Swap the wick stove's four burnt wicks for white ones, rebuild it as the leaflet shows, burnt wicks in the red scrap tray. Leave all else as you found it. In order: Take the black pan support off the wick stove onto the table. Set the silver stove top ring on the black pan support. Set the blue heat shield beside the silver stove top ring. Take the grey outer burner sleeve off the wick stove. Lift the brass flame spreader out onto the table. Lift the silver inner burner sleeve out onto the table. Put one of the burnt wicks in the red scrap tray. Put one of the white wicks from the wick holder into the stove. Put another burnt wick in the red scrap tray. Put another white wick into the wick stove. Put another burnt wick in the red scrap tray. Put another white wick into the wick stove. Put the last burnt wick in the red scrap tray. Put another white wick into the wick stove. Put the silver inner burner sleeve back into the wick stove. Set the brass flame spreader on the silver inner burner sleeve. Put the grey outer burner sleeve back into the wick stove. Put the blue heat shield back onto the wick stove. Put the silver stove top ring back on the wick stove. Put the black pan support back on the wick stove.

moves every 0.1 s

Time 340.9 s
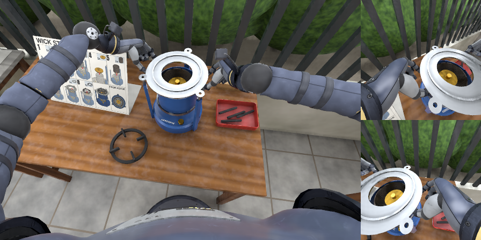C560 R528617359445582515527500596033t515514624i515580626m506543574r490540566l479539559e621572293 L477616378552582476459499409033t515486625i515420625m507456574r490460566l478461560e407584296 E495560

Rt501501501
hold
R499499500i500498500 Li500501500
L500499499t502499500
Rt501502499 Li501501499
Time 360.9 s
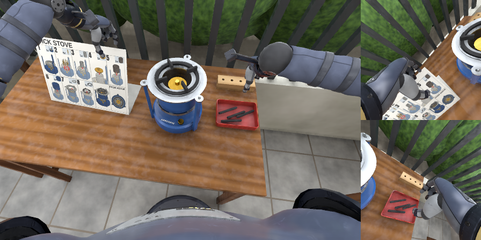C560 R564619359500600500527500596032t515514624i515579626m506543574r490540566l479539559e625561291 L441602385500600499457500410040t515491624i515416625m507456574r490460566l478461559e396571294 E495560

hold
hold
hold
hold
hold
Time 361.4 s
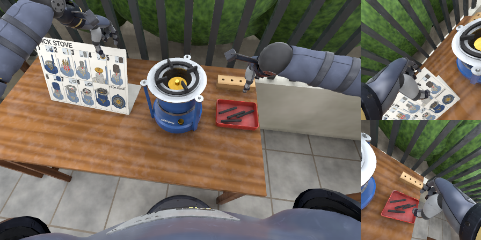C560 R564619359500600500527500596032t515514624i515579626m506543574r490540566l479539559e625561291 L441602385500600499457500410040t515491624i515416625m507456574r490460566l478461559e396571294 E495560

done
